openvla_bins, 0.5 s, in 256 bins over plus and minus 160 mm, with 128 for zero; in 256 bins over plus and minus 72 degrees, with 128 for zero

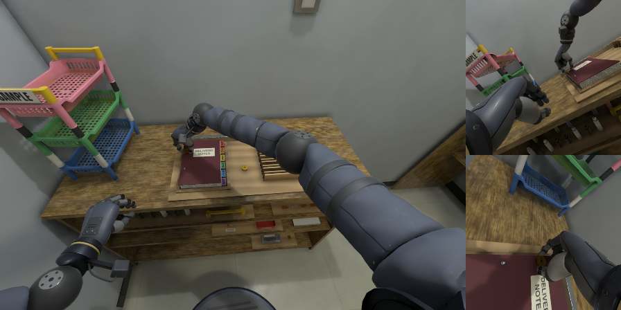R -188 -18 751, 0 67 75, -91 -31 28, 9, tips 11 29 124, 20 62 125, 7 45 70, -10 42 61, -22 40 55. L -292 159 542, 7 12 99, 7 99 -13, 8, tips 15 -35 124, 21 -58 126, 4 -58 125, -12 -59 122, -28 -61 109. Base. Head -8 48. Camera 612, 0 -66 -75

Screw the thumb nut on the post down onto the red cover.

128 128 128 128 128 128 44 126 111 131 125 144 132 128 128 128 128 128 128 128 128 128 128 128 128 128 128 128 22 128 128 128 128 128 128 128 128 128 128 128 128 128 128 128 128 128 128 128 128
